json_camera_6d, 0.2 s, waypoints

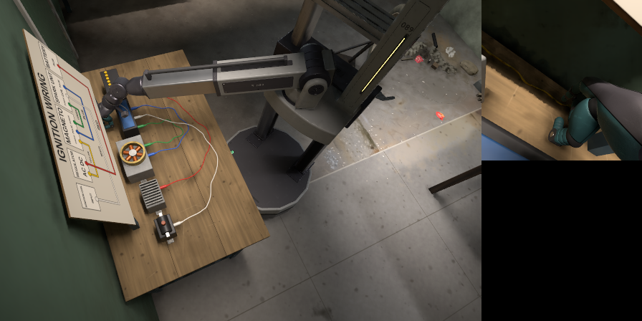R -589 -132 1270, -19 51 84, -88 29 -37, 20, tips 18 28 104, 16 89 122, 6 36 87, -9 32 78, -18 33 70. Base. Camera 2019, 14 -40 -91
{"arm": {"position": [-0.589, -0.132, 1.270], "rotation": [0.429, 0.811, -0.397, -0.884, 0.286, -0.371], "gripper": 0.020, "thumb": [0.018, 0.028, 0.104], "index": [0.016, 0.089, 0.122], "middle": [0.006, 0.036, 0.087], "ring": [-0.009, 0.032, 0.078], "little": [-0.018, 0.033, 0.070]}, "base": [0.000, 0.000, 0.000]}

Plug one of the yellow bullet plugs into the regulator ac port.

{"arm": {"position": [-0.590, -0.132, 1.266], "rotation": [0.432, 0.810, -0.397, -0.879, 0.278, -0.388], "gripper": 0.011, "thumb": [0.018, 0.032, 0.104], "index": [0.016, 0.079, 0.106], "middle": [0.006, 0.037, 0.087], "ring": [-0.009, 0.032, 0.078], "little": [-0.018, 0.033, 0.071]}, "base": [0.000, 0.000, 0.000]}
